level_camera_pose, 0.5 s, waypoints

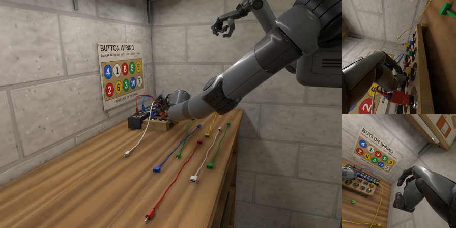R 245 -44 1248, -23 96 14, -83 -27 49, 8, tips 17 29 108, 25 64 109, 6 44 75, -13 40 67. L -73 297 1151, -67 64 39, -9 45 -89, 1, tips 10 -34 122, 25 -58 124, 6 -45 63, -14 -43 56. Base. Camera 1226, -1 27 96, 100 2 0
R561489562477596514417473549008t500500500i500500500m500500500r500500500 L482574538433564539491545411001t500500500i500500500m500500500r500500500 B500500500

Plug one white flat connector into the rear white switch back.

R560489563477596514417473549009t500499500 L482574537428559537487541410000t509480494i498519492
